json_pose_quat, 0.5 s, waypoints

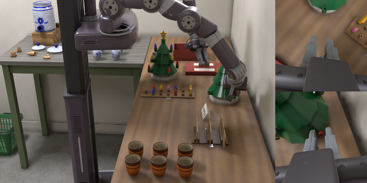R 582 -163 75, 20 65 -73, 96 -28 1, 20. L 486 103 117, 22 -60 -77, -94 -35 0, 20. Base. Camera 152 -1692 805, 0 91 -42, 100 -1 -3
{"right": {"position": [0.582, -0.163, 0.075], "rotation": [0.215, -0.745, -0.559, -0.295], "gripper": 0.020}, "left": {"position": [0.486, 0.103, 0.117], "rotation": [0.194, 0.774, -0.535, 0.278], "gripper": 0.020}, "base": [0.000, 0.000, 0.000]}

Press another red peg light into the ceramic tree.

{"right": {"position": [0.555, -0.180, 0.111], "rotation": [0.227, -0.736, -0.563, -0.300]}}
